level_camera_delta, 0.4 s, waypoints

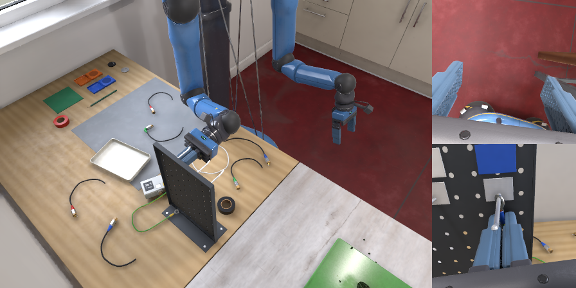R -132 724 545, -67 0 -74, -74 -12 67, 6. L 486 971 871, 17 95 -26, -74 -5 -67, 94. Base. Camera 1700, -2 76 65, 100 3 0

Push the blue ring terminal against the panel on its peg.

R498500498500500500494 L500500500 B500500500
